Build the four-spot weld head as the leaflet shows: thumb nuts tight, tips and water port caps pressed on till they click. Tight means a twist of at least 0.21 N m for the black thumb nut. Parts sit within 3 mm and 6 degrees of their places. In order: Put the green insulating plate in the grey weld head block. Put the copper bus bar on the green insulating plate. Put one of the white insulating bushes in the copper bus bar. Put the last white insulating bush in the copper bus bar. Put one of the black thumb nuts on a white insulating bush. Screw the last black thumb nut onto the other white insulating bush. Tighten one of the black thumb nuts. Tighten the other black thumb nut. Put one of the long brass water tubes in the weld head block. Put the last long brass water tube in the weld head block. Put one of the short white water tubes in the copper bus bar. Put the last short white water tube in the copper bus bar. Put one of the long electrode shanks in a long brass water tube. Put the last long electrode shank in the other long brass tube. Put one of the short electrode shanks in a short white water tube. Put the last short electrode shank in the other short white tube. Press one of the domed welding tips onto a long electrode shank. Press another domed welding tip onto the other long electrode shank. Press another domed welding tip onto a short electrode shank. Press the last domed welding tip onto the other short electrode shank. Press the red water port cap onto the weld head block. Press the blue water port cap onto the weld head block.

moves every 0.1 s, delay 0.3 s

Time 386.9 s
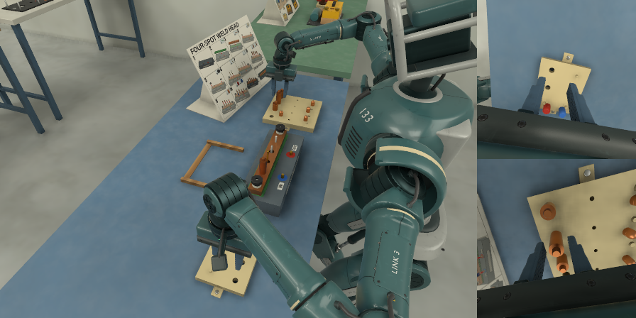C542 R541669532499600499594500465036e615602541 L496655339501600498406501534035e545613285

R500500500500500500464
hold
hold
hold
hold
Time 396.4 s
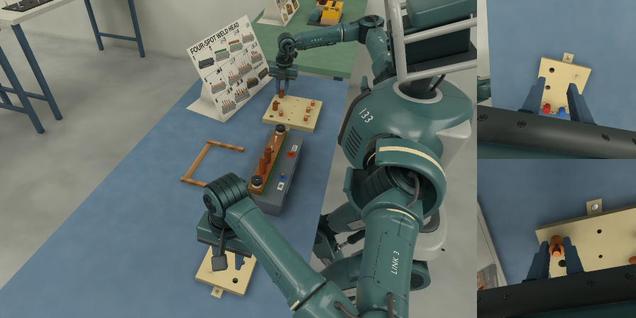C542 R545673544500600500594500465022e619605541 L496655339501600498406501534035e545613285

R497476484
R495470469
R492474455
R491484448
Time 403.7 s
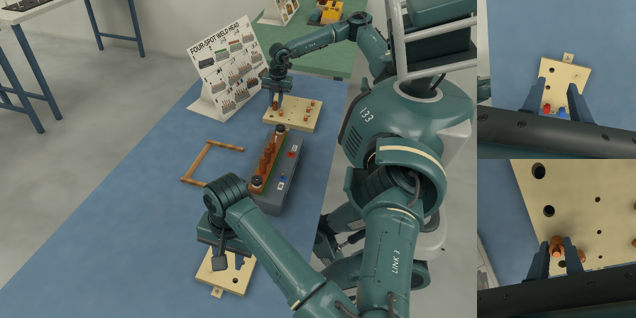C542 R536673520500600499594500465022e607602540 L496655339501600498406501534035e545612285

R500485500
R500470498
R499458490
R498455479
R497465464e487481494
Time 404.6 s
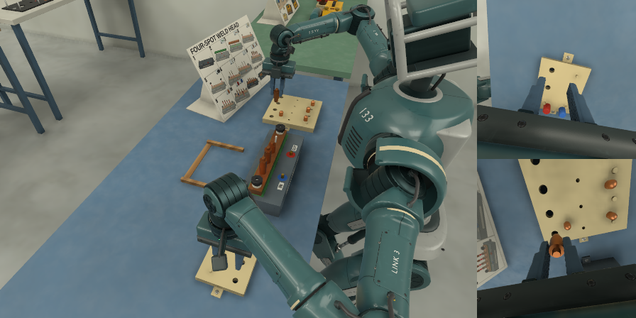C542 R535653507500600499594500465022e604594538 L496655339501600498406501534035e545613285

R496489443
R496489443e466479478
R495488444e465477474
R495488444e465479471
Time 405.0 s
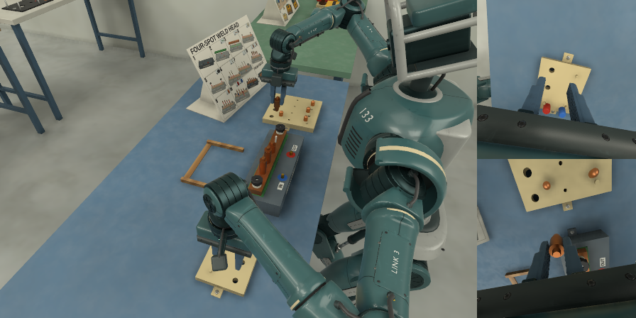C542 R534648483500600499594499465022e591587532 L496655339501600498406501534035e545612285

R496491446e467483470
R497502459
R498512474
R499512489
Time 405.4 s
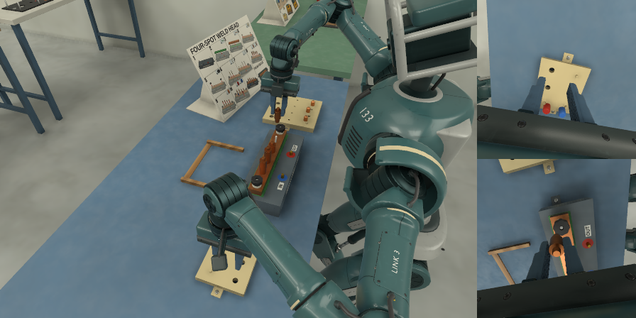C542 R532644460501600499594499465022e576578520 L496655339501600498406501534035e545612285

R500505497
hold
hold
R499504500
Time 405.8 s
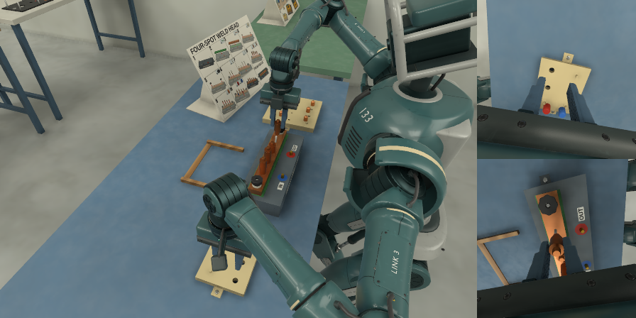C542 R532647453501600499594499465021e571578516 L496655339501600498406501534035e545612285

R499508501
R500513501
R500515500
R500518500
R500519500
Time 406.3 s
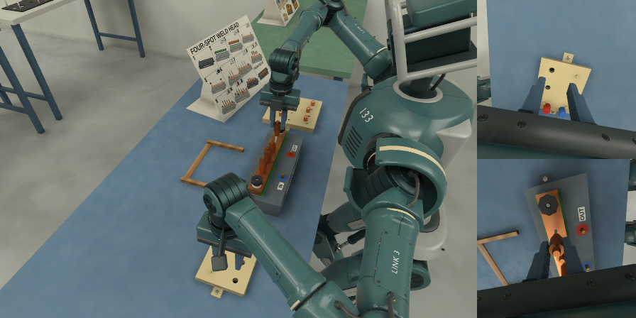C542 R531650453501600499594499465021e570579516 L496655339501600498406501534035e545612285

R500518500
R500515500
R500509500
hold
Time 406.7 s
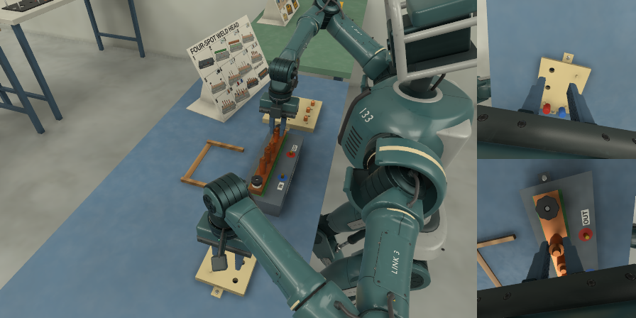C542 R531657453501600499594499465021e568583516 L496655339501600498406501534035e545612285

hold
R500501500
R500500500
hold
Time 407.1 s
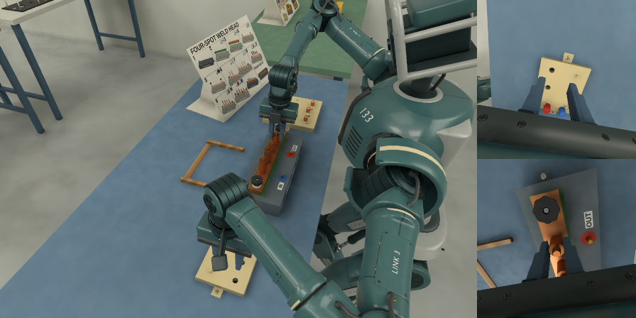C542 R531660453500600499594499465021e567584517 L496655339501600499406501534035e545612285

R500500500500500500514
R500501500500500500513
hold
R500500500
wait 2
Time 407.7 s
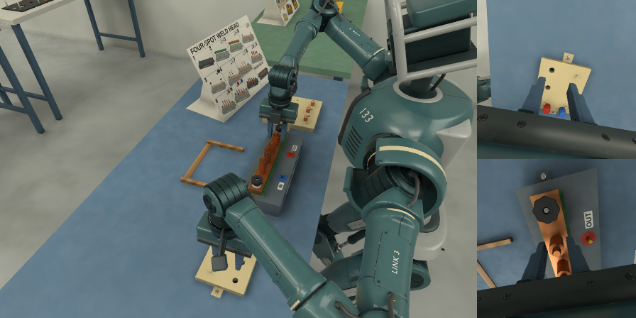C542 R531660453501600499594499465034e567584517 L496655339501600498406501534035e545612285

R501487501
R503475504500500500496e511486501
R511473515500498500500
R520482529500496500500
R525495539500494500500
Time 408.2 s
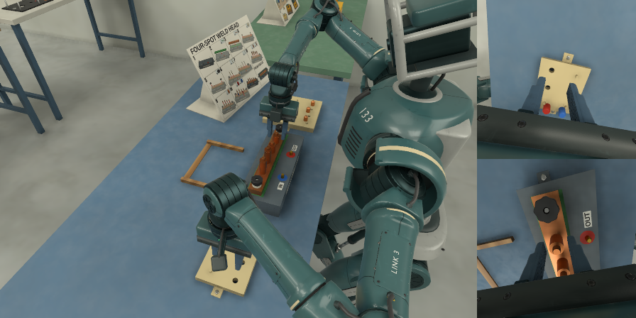C542 R532655454500600499594499465032e569581517 L496655339501600498406501534035e545612285

R528506542500493500500
R529511542500493500500
R529512542500493499500
R529512543501493499500e552522522
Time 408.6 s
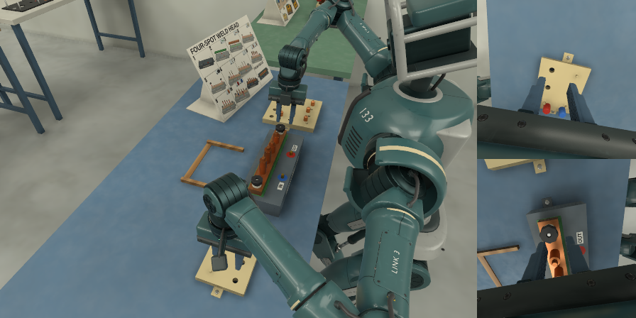C542 R541652468500600499596500472030e585584529 L496655339501600499406501534035e545612285

R529512543501493500500e555524517
R529511542501493500500
R528511541500494499500
R523510534500495499500
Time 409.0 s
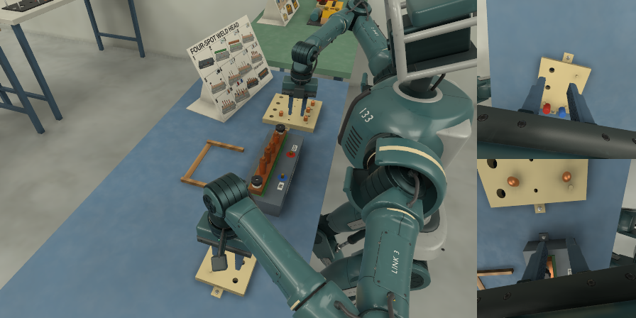C542 R553657486500600499598500482030e607594538 L496655339501600499406501534035e545612285

R517507526
R509504514501498500500
R503501505
hold
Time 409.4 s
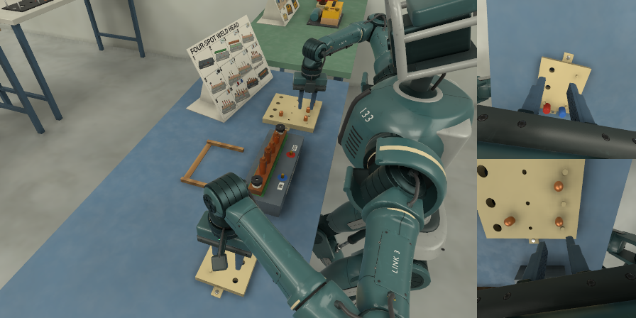C542 R563661500500600498599500489030e627606540 L496655339501600499406501534035e545612285

hold
hold
hold
R500509501
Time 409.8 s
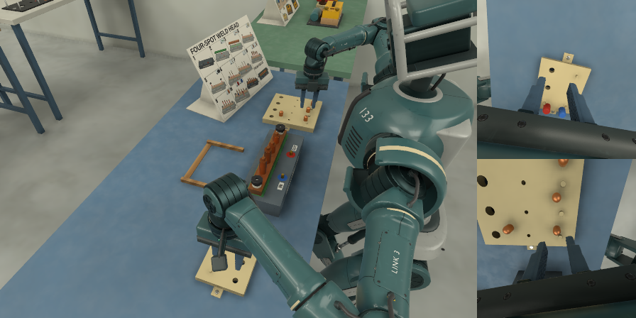C542 R564661501500600499600500490030e629607540 L496655339501600499406501534035e545612285

R501519502
R502526502
R501526501
R500523500
R500519500
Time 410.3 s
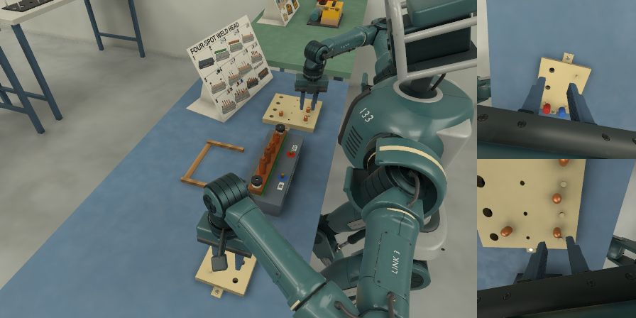C542 R564666501500600499600500490030e629608540 L496655339501600498406501534035e545612285

R500511500
hold
hold
hold
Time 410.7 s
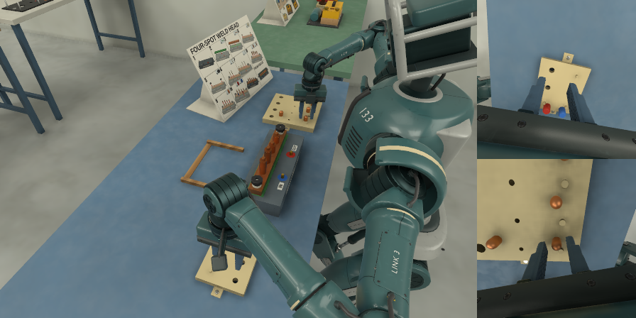C542 R564675502500600499600500490030e628610540 L496655339501600498406501534035e545612285

R500500500500500500470
hold
hold
hold
hold
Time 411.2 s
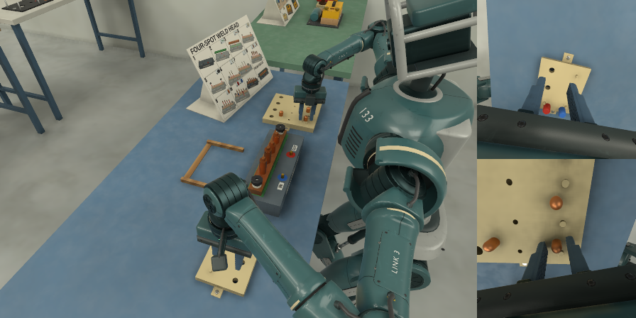C542 R564675502500600499600500490023e628610540 L496655339501600498406501534035e545612285

hold
R500497500
R500492500
R500485500
R500480499
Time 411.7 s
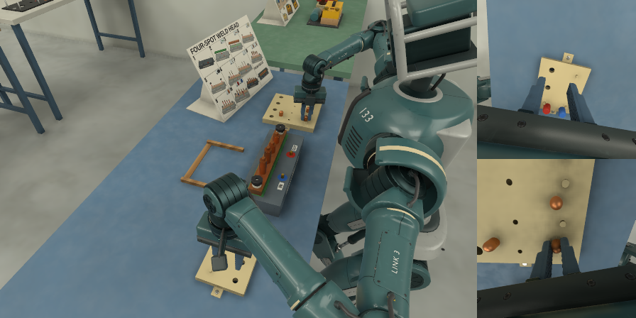C542 R564675502500600499600500490015e628610540 L496655339501600498406501534035e545612285

R495474491500501500500
R488469478500502500500
R480470466500503500500
R475478457500504500500
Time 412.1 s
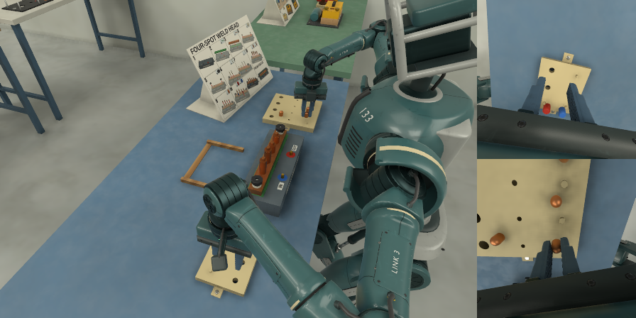C542 R564668501500600499599500490015e628608540 L496655339501600498406501534035e545612285

R473485452500505500500e436466489
R473488450500505500500e436467482
R472488450499504500500e440471476
R472487450499504500500e443475471
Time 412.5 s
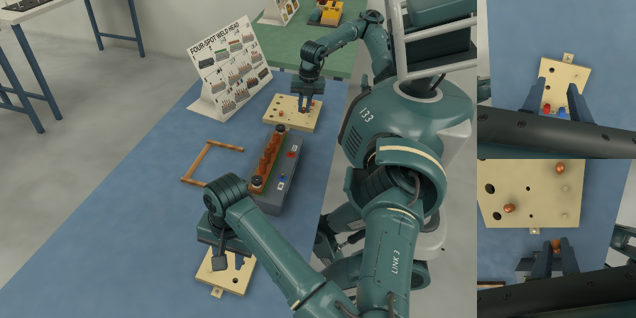C542 R556658486500600500599500485015e605595539 L496655339501600498406501534035e545612285

R472487451499505500500e447478466
R472488450499505501500e452481463
R472488450499504501500
R472487451500504501500
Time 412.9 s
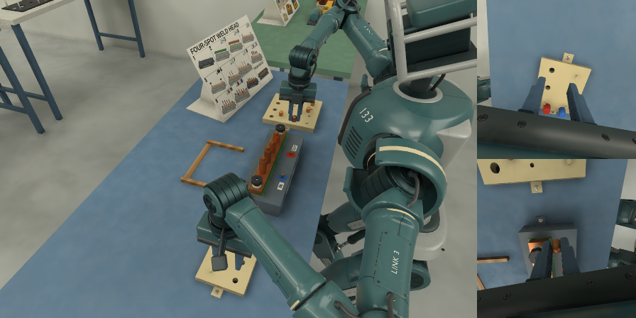C542 R544652466501600500598499479015e581584527 L496655339501600498406501534035e545612285

R472487451500505500500
R472488451499505500500
R472488451499504501500e472492454
R472488451500504501500e476493452
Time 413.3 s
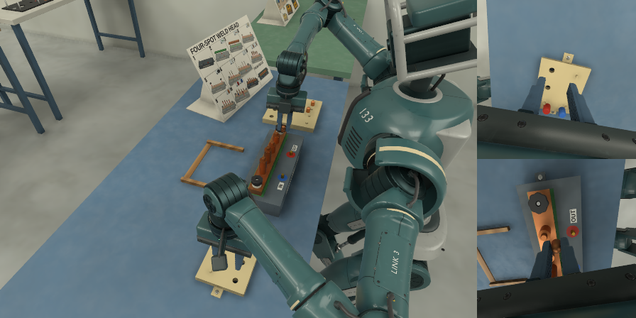C542 R533647445501600500596499472015e563578509 L496655339501600498406501534035e545613285

R476493457500504501500e480497457
R482504469e485504469
R489508482499501500500
R495506493
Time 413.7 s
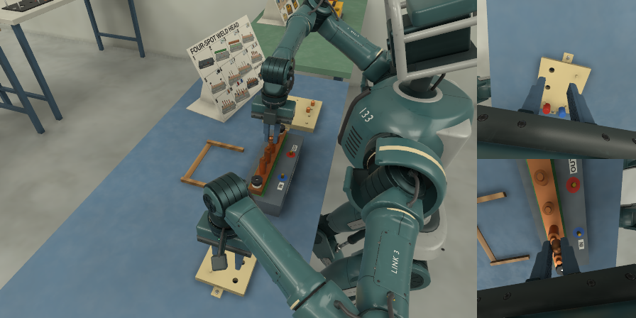C542 R521642423501600500594499466015e553576490 L496655339501600498406501534035e545613285

hold
R500500501500500501500
hold
hold
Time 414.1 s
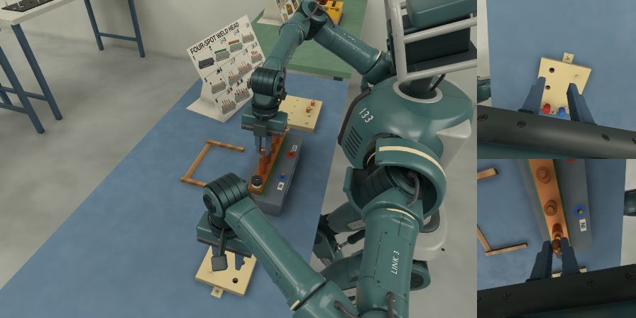C542 R518644418501600499594499465015e550578485 L496655339501600498406501534035e545613285

R501505500
R502510499
R502511499
R501509499
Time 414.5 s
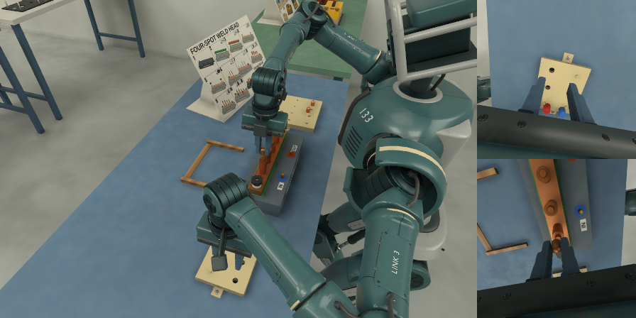C542 R518645418500600499594499465015e550578486 L496655339501600499406501534035e545613285

R501508500
R500509500
R500511500
R500513500
